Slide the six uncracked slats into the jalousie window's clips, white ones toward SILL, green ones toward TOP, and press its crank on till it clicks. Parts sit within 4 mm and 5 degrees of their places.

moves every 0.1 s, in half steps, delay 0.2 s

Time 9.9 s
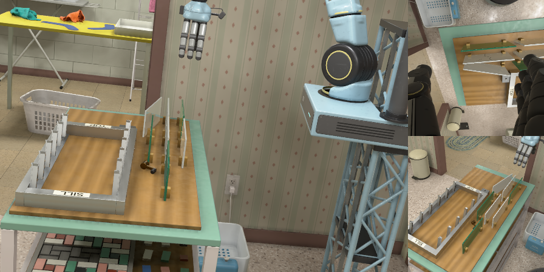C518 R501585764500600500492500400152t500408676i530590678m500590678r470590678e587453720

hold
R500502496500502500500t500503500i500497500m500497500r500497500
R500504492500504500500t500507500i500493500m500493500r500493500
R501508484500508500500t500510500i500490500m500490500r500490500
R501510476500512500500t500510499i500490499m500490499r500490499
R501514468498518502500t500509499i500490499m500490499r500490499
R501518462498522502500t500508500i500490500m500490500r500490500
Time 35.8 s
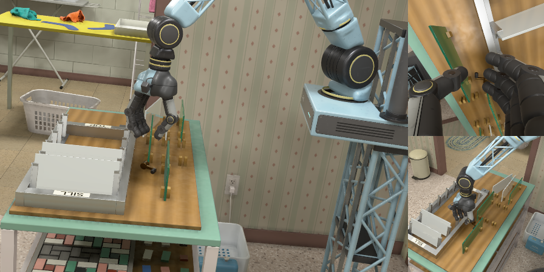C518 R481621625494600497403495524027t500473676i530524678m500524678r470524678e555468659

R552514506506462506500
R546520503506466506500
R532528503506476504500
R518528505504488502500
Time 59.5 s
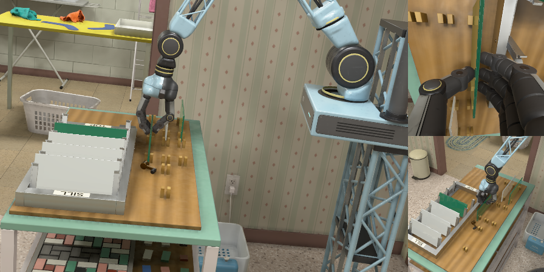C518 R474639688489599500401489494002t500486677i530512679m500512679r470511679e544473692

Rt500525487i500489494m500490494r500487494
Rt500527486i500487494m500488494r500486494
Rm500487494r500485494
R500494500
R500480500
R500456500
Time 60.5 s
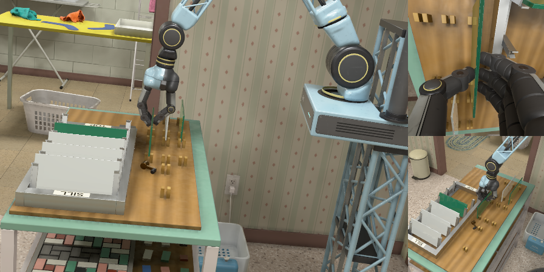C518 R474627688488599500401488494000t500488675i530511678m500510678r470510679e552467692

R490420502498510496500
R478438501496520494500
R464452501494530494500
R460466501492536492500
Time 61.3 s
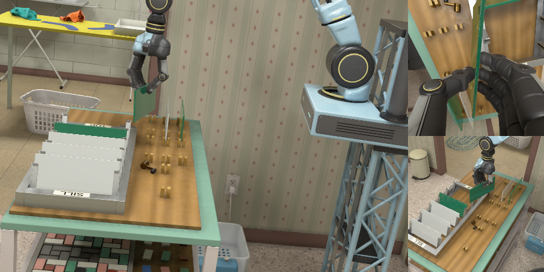C518 R464606689495600496404497527000t500488675i530511678m500510678r470510679e556463691

R458496503492538494500
R460498503492538492500
R458498503494538492500
R460498503492538492500
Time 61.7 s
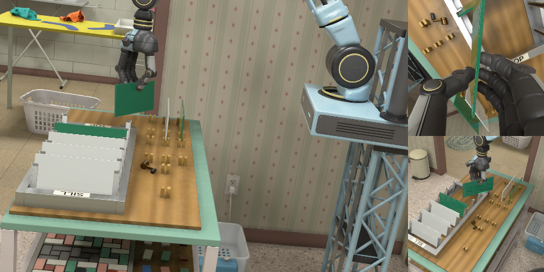C518 R456605689499600492415503552000t500488675i530511678m500510678r470510679e549468691

R460498505492538494500
R460498505492538494500
R460498503494538492500
R460500503492538492500
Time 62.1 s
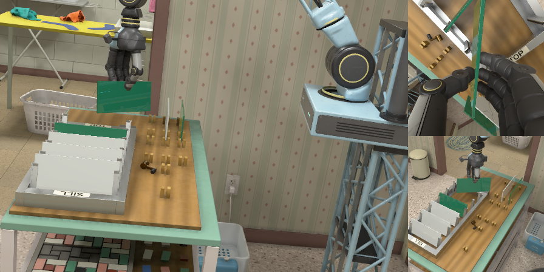C518 R448606690502599487432511572000t500488675i530511678m500510678r470510679e543474691

R460502503492540494500
R460502503492540494500
R460502503494538494500
R460506501492538492500
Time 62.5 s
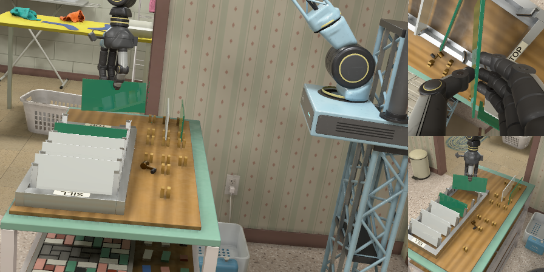C518 R439606690503598481455518588000t500488675i530511678m500511678r470510679e536480691

R460510499492538492500
R462518497492536494500
R466526493494534494500
R474530491494526496500
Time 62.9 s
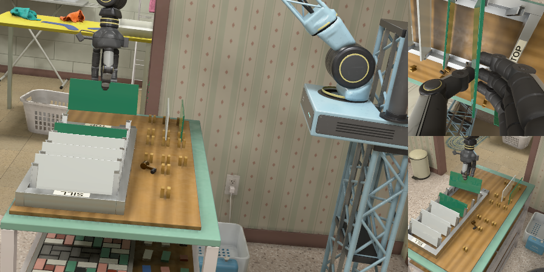C518 R431609690503597476481524595000t500488675i530511678m500511678r470510679e530487691

R484528489496516498500
R494520494498508500500
hold
hold
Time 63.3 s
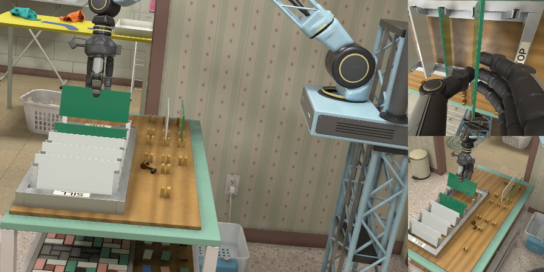C518 R427615688502596473494527596000t500488675i530511678m500511678r470510679e525492691

R502496500
hold
hold
hold
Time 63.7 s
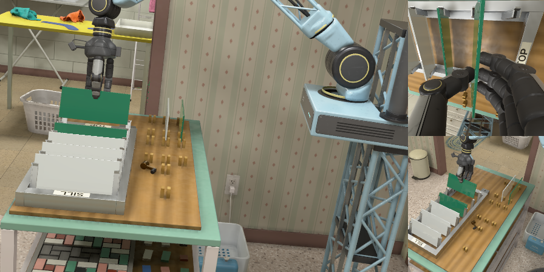C518 R427616688501596473495527596000t500488675i530511678m500511678r470510679e526492691

R504502500500498500500
R506508498
R506514496498498502500
R504518492
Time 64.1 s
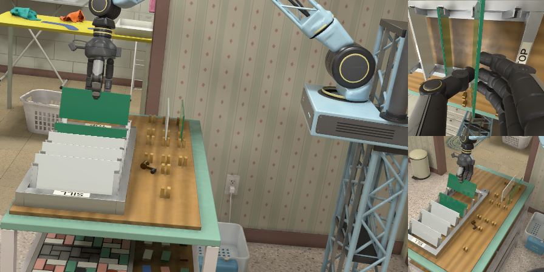C518 R428617688502596473494527596000t500488675i530511678m500511678r470510679e525492691

R502524490500498500500
R500532488
R501542484
R501550482500500498500
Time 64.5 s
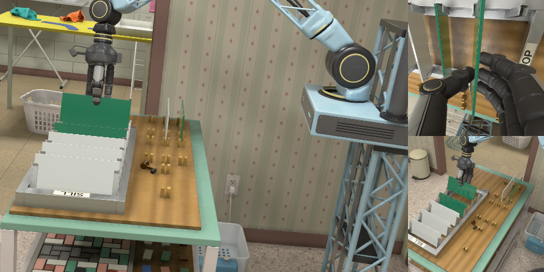C518 R428622686502596473493527596000t500488675i530511678m500511678r470510679e524494690

R501552480t500525487i500486494r500485493
R501548480
R503538484
R500528490
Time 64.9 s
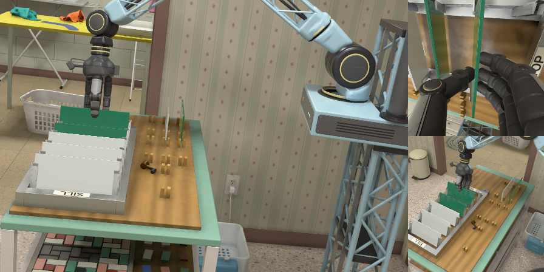C518 R428632682503596473493527596000t500488675i530511678m500510678r470510678e520500689

R500520492
R500516494
hold
hold
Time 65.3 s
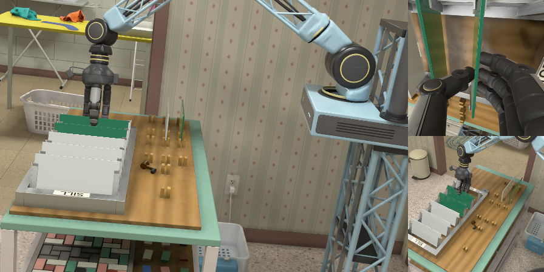C518 R428636681502596473493527596000t500488675i530511678m500510678r470510678e519502688

R502506496t500519491i500489496m500490496r500489495
R502502498t500507498i500496499m500497499r500496499
R500498500t500499500i500501500m500501500r500501500
R500492502
R500478508t500499499
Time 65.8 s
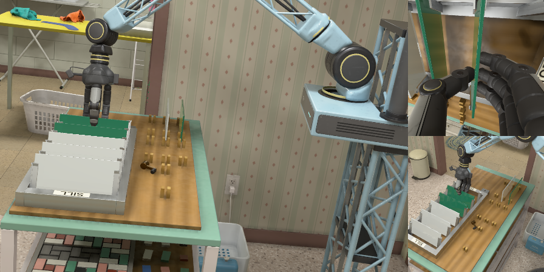C518 R428636681502596473493527596001t500487676i530511678m500511678r470510678e519502688

R501458516i500500499m500500499r500500499
R505442526502498500500t500497499i500502499m500502499r500502499
R511440532502492502500t500493500i500506499m500507499r500508499
R525454543504482504500t500490500i500510500m500510500r500511500
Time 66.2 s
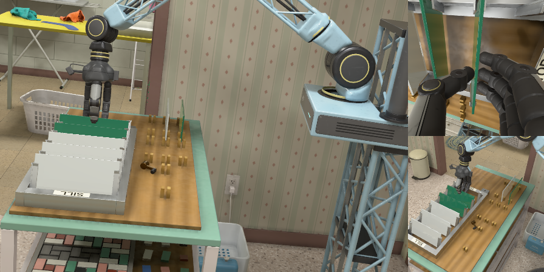C518 R428631682502596473493527596004t500485675i530513678m500512678r470512678e521498689

R540464555504472506500t500491500i500509500m500510500r500510500
R554478562506466506500m500506501
R560488562508462506500t500496500
R562498558508460506500
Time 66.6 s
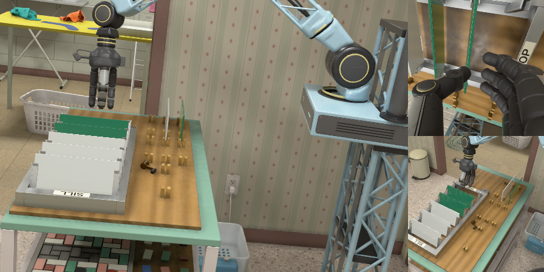C518 R434622692502597476478524595022t500476675i530522678m500522677r470522678e528489694

R562498558508460506500
R564498560508460506500
R564498560508460508500
R562500558508460508500
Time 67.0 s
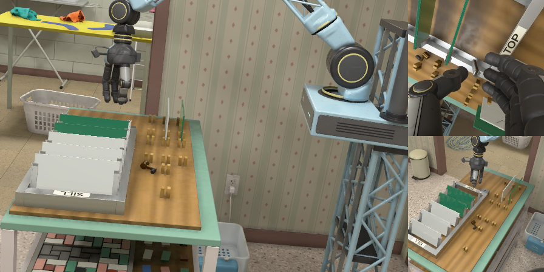C518 R447621704503598482452517586027t500474675i530524678m500524678r470524678e535482699

R562500560508460508500
R562500560508460506500
R564500560508460506500
R562498560508460506500
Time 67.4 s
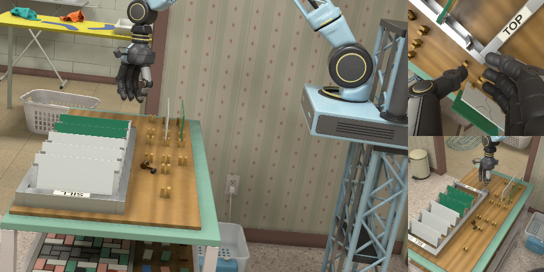C518 R459621716501599488429509569027t500474675i530524678m500524678r470524678e543475705

R562498560506460508500
R562500560506460508500
R564500560508460508500
R564500560508462506500
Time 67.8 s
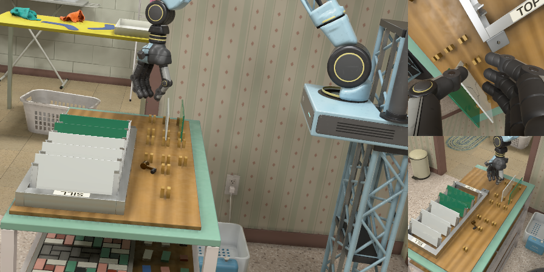C518 R472621728498600493412502547027t500474675i530524678m500524678r470524678e552469712

R564498560508462506500
R564502560508460508500
R562504560508460508500
R556514554506466506500
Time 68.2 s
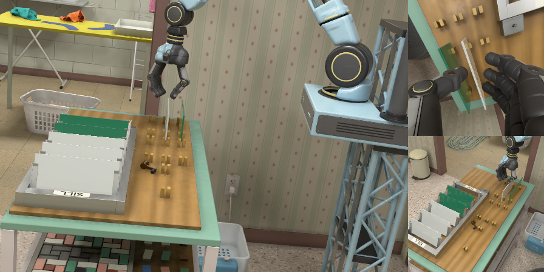C518 R485621741494600497402495521027t500474675i530524678m500524678r470524678e562464718

R547522544504472504500
R531530529504480504500
R518530515
R506520506502496500500
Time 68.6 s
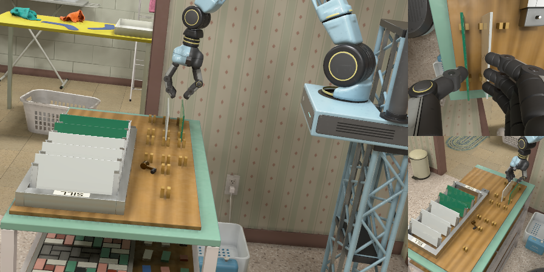C518 R496625751490599499401490497027t500474675i530524678m500524678r470524678e567464726

hold
R500500500500500500500
hold
hold
